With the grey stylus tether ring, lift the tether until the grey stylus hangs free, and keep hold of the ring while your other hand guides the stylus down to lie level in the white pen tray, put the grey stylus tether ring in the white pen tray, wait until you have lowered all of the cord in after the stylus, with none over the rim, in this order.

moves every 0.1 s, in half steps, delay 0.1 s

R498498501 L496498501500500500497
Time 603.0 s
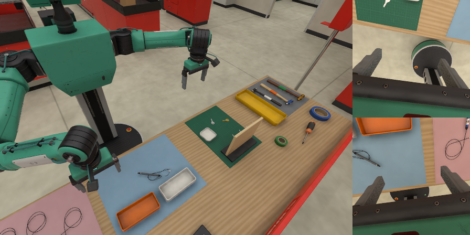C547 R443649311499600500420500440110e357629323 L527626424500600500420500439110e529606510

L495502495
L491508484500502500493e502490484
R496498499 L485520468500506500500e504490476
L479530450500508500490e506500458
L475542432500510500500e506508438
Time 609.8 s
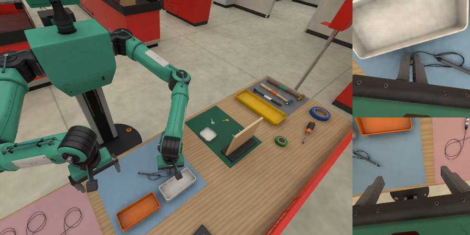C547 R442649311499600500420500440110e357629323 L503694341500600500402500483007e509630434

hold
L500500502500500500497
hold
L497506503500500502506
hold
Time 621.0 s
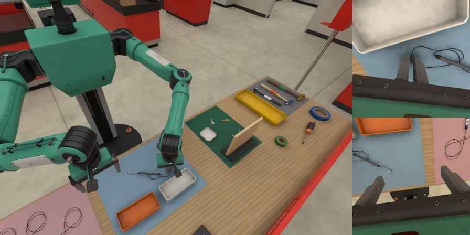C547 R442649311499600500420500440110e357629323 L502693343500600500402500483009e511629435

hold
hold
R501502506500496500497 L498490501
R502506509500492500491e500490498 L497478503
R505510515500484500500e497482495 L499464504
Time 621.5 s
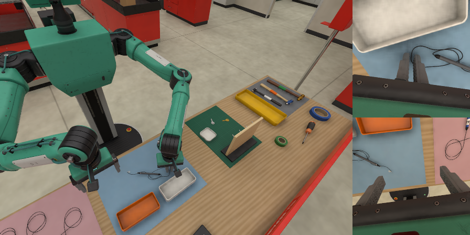C547 R443650312499600500421500439101e357629323 L502692343500600500402500483009e511629435

R508514520500478500490e495478495 L500456508501496502503
R510520527500472500500e501478496 L503452513502492509500
R512524529500468500490e500484498 L506452518505488514505
R513526532500466498500e500486498 L507458524506484518500
R515528532500464500490e504482499 L506466528508482520505
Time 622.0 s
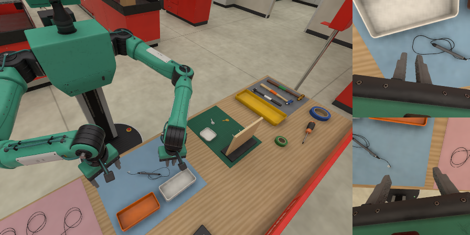C547 R445655318499600500438499422081e356624321 L503681346493600502403493476017e513625437

R515526532500464500500e510494502 L507472532509480523500
R515526534500464500490e513508505 L506474534509478525506
R513528534500466500500e515512506 L507474532509476525500
R513528532500466500490 L507474532509478525505
R513528532500464498500 L507472532511478525500
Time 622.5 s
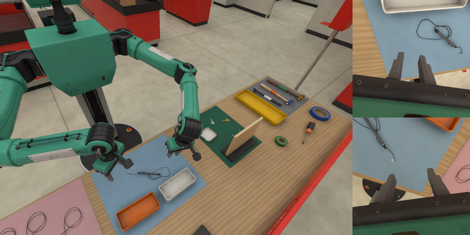C547 R449663326499600500467500406052e358623322 L505673354471595506413476456033e517625443

R513528532500464498490 L507472530511478525506
R513526532500464500500 L507472530509478523500
R513526532500464500490 L507472530509478523505
R515526532500466500500 L507472532509478525500
R513528532500466500490 L507472530509476525506
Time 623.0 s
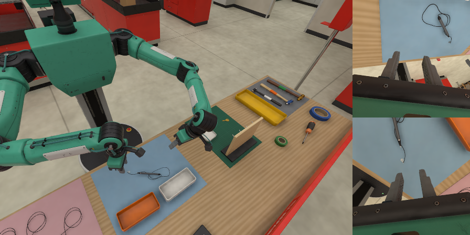C547 R453671334500600500500500400031e361627323 L507666362449586505431463438044e520626450

R512528529500464500500 L507472530509476525500
R512530529500464498495 L508470529509478525505
R511536525500466498500 L508470529509480525500
R506538518500466500500 L506472528509480525504
R504538511498470500500 L507474524508480520500
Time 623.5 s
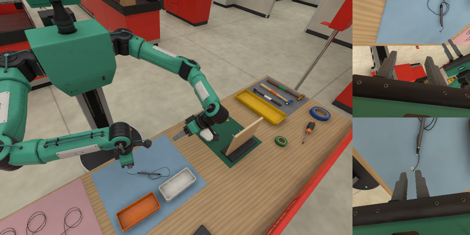C547 R457680341500600500532500405016e365631326 L509659370431572498456455423059e523629459

R500534508498476500500 L504478519506484518500
R497526503500482500500 L503484515505488514500
R498516500500488498500 L500490508504492507500
R498508500 L499494504
R496502501500498500500
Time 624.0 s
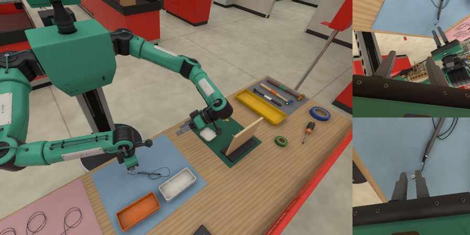C547 R458687343500600500548500412016e366634327 L511655373423563492471454416059e525631466

hold
hold
L498496501500500502500
R498498500
R498500500 L496498501
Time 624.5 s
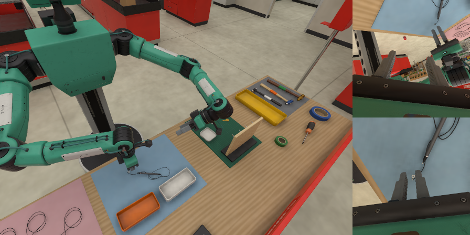C547 R457688343500600500549500413016e366635327 L511655374422562492471454416059e525631466

R498504501
R496508501
R496510501
R496510501e500500500
R496510501
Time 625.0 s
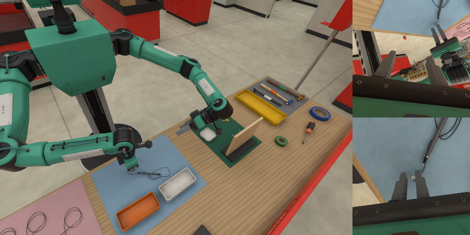C547 R457690343500600500549500413016e366635327 L511655374422562492471454416059e525631466

R496508501
R496510501
R496510501
R496510501
R498508500
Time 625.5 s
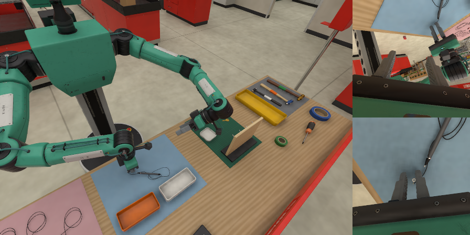C547 R457693343500600500549500413016e365636327 L511655374422562492471454416059e525631466

R498506500
R498504501
R498504501
hold
R498504500
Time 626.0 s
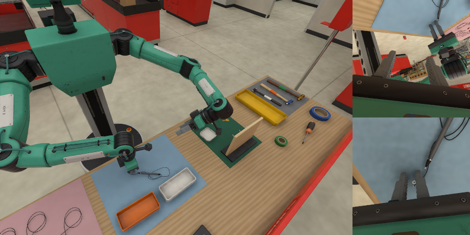C547 R457695343500600500549500413016e365637327 L511655374422562492471454416059e525631466

R498506500
R498498501
hold
hold
hold
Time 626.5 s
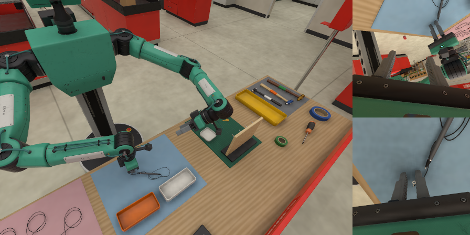C547 R457695343500600500549500413016e365637327 L511655374422562492471454416059e525631466

hold
hold
R495498497
R491498494
R490498491
R489498493
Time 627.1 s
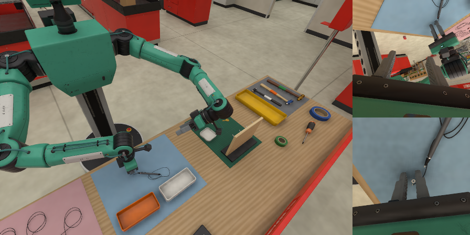C547 R456695342500600500549500413016e364637327 L511655374422562492471454416059e525631466

R489500493
R491500494
R493500496500502500500
hold
hold
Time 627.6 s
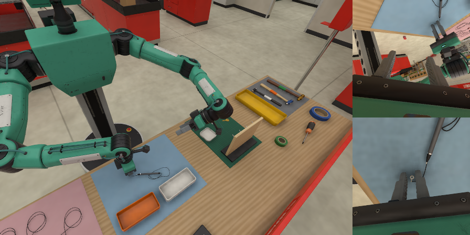C547 R454695341500600500548500412016e363637326 L511655374422562492471454416059e525631466

hold
R498498500500510500500
R499498498500522500500
R499498498500528498500
R498498500500526498500
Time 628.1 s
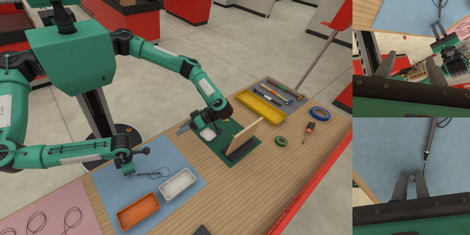C547 R454695340500600500538500408016e363638327 L511655374422562492471454416059e525631466

R498498501500516500500
hold
R498498500500502500500
R498498500500500500497
hold
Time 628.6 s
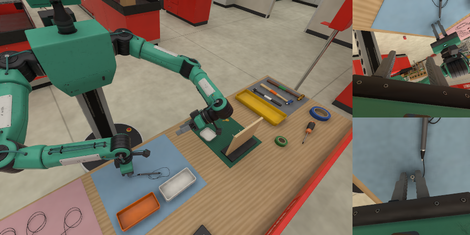C547 R454695340500600500529500404016e362639327 L511655374422562492471454416059e525631466

R498498501500500500497
R498498501500500500497
R498500501500500500497
hold
R498498500500500500497
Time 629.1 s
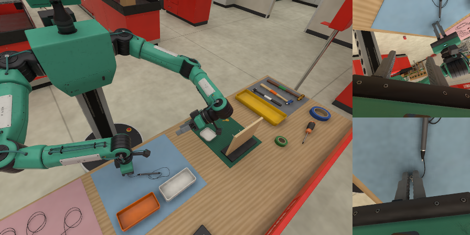C547 R455695340500600500529500404008e362639327 L511655374422562492471454416059e525631466

hold
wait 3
R496498501
hold
R495498503
hold
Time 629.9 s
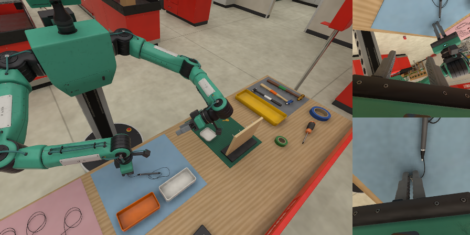C547 R454695340500600500529501404007e362639327 L511655374422562492471454416059e525631466

hold
hold
R498488500 L494498501500498502500
R498476500499500498500 L492498498501496502503
R500458500 L488498497503494505500
R504444501499500496500 L482496496504492509500
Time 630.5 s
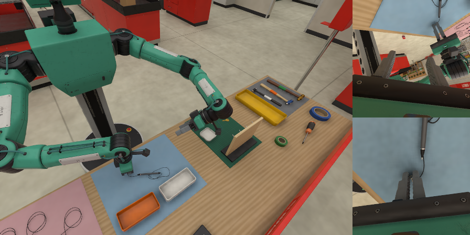C547 R454692340500600500529500404007e362638326 L510655373422562491473454415062e525631466

R514424501498500491500 L479498495504490511500
R520410501494500488500e510456492 L477498493503488513500
R529400501493500486500e514448493 L475498494505488514500
R535396500492500482500 L477498495505488514504
R539394501492500480500 L477498493505488514500
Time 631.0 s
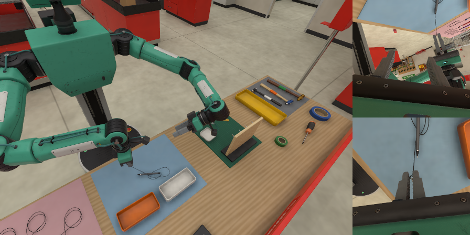C547 R459672340509600496529494404007e364628324 L505655372417554486486455412062e525635468

R539392501490500479500 L476498490505486514500
R537392500490500479500 L475498492505486514500
R537394500490500479500 L477498493505488514503
R539394501490500479500 L477498493505488514500
R539392501490500479500e519448505 L477498493505486514500
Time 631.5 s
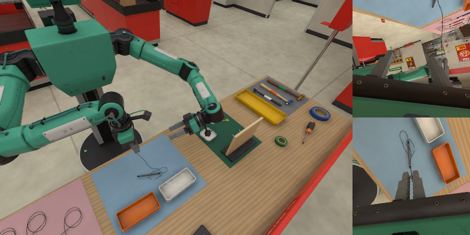C547 R470644340527596489526481405007e368616325 L500655369413544478502458409069e524639471

R537392498493500478500 L477498493503486513500
R537392500493500478500 L477498493503488513500
R537392500490500479500 L475496492505488514500
R533392499490500479500 L477498493505488514504
R524392502490500479500 L477498493505488514500
